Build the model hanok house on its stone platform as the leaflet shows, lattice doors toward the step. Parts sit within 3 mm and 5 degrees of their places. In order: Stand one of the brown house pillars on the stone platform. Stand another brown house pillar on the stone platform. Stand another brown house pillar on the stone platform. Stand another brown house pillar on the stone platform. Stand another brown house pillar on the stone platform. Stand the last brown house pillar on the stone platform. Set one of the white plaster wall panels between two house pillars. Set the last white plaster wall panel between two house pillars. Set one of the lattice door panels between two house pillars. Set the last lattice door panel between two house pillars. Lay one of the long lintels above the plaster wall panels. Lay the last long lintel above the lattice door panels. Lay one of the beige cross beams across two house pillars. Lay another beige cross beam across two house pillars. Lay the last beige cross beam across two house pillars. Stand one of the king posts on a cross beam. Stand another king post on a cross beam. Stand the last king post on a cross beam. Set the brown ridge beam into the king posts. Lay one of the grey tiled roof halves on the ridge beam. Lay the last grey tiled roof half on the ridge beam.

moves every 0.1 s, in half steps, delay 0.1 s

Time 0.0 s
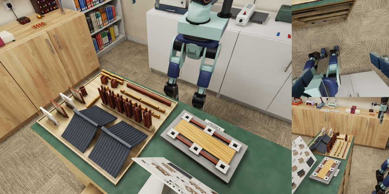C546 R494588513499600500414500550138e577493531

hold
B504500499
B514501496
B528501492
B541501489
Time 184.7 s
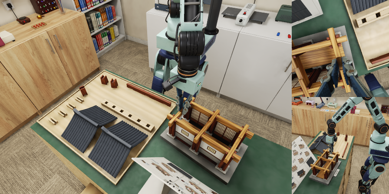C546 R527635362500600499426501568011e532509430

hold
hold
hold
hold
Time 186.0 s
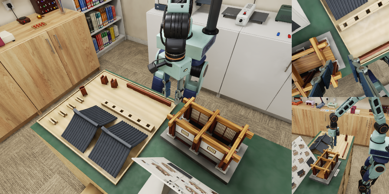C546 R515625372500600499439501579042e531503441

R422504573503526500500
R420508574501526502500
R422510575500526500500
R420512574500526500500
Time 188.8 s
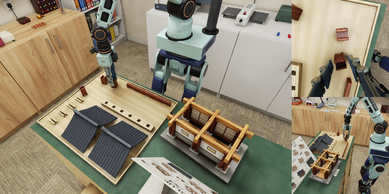C546 R444658438500600500519500598042e491515448

R500510500
hold
hold
R500500500500500500472
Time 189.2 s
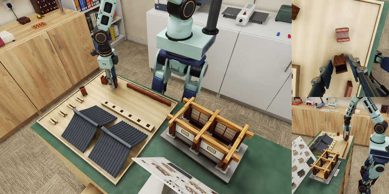C546 R444661438500600500519500598042e489516447

hold
hold
hold
hold
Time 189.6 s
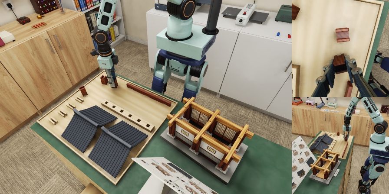C546 R444661438500600500519500598026e489516447

hold
hold
hold
R503478498
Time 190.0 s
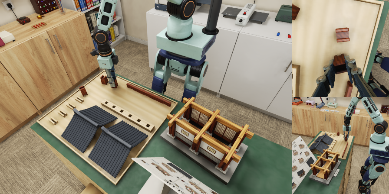C546 R444661438500600500519500598025e489516447

R510458493
R525452479500492500500
R540454463500486500500
R554456448500482500500
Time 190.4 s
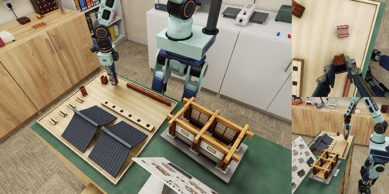C546 R446653436499600500517500599025e495511448

R566458438500480500500
R573462434502480499500
R572466432500482500500
R573468431500482500500
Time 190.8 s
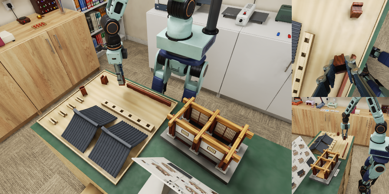C546 R460644423499600500503500600025e509505448

R573470434500484500500
R572470432500484497500
R573472431500484497500
R574474428500484500500
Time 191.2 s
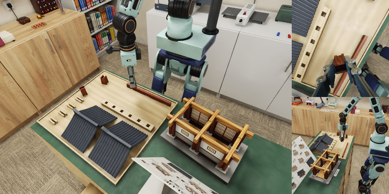C546 R476637408499600500491500600025e519502448

R575474430500484500500
R573474431499482498500
R573476431499484498500
R575478430499484498500
